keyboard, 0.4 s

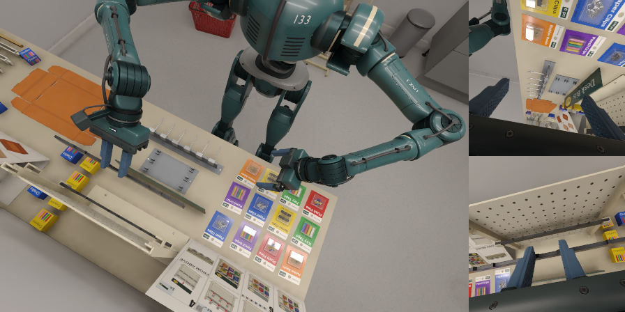R -227 537 197, -29 77 -57, -89 0 45, 36. L 169 689 263, -57 77 29, -46 0 -89, 110. Base. Camera 878, 8 91 40, 100 -9 0

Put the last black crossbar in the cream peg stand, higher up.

R> a30 r26 s58 x12
